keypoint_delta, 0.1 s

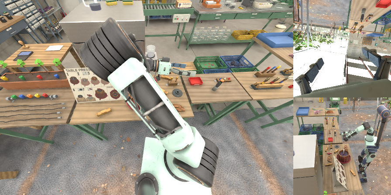R 245 367 444, 99 9 -4, 1 39 92, 138. Base. Camera 1540, 0 82 57, 100 0 0

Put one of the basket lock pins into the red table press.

hold
